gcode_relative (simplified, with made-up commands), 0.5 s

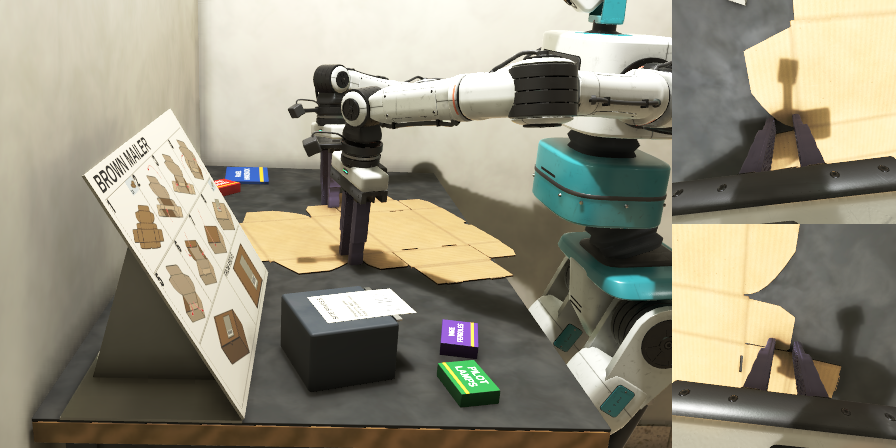R 553 -152 865, -2 11 -99, 32 -94 -11, 28. L 529 175 865, 3 -11 -99, 35 -93 11, 28. Camera 624 1323 1282, -6 -95 -30, -100 4 4

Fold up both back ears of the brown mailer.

T1 G91 G1 X-23.2 Y8.0 Z0.1 A0.2 B0.0 C-10.7 S27.8
T2 G91 G1 X38.0 Y4.5 Z-0.3 A0.3 B0.1 C-6.4 S27.5
